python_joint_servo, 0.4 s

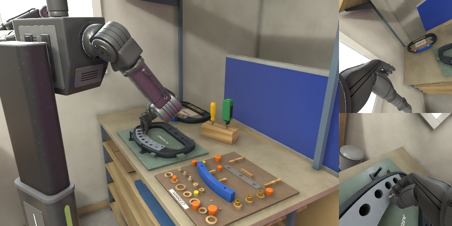R joints 32 20 -63 77 51 -44 -21, 474 3 52, 0 0 -100, 44 90 0, 0, tips 13 33 104, 20 47 105, 5 42 105, -8 34 54, -18 33 48. L joints -66 79 94 128 86 -81 27, 383 402 488, 0 0 -100, -100 0 0, 81, tips 13 10 103, 18 -89 104, 3 -90 105, -11 -90 102, -24 -88 86. Torso joints 890. Base. Camera -530 -805 609, 79 52 -33, 54 -84 -2
right.servo_j([0.565, 0.347, -1.093, 1.347, 0.889, -0.765, -0.372])
right.gripper.move(0.000)
right.move_thumb(0.013, 0.033, 0.104)
right.move_index(0.020, 0.047, 0.105)
right.move_middle(0.005, 0.042, 0.105)
right.move_ring(-0.008, 0.034, 0.054)
right.move_little(-0.018, 0.033, 0.048)
left.servo_j([-1.157, 1.372, 1.644, 2.232, 1.510, -1.414, 0.470])
left.gripper.move(0.081)
left.move_thumb(0.013, 0.010, 0.103)
left.move_index(0.018, -0.089, 0.104)
left.move_middle(0.003, -0.090, 0.105)
left.move_ring(-0.011, -0.090, 0.102)
left.move_little(-0.024, -0.088, 0.086)
torso.move(0.890)
base.move(0.000, 0.000, 0.000)

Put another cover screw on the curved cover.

right.servo_j([0.564, 0.342, -1.095, 1.340, 0.887, -0.760, -0.373])
right.move_thumb(0.013, 0.034, 0.104)
right.move_middle(0.005, 0.042, 0.104)
right.move_ring(-0.008, 0.034, 0.053)
right.move_little(-0.018, 0.033, 0.049)
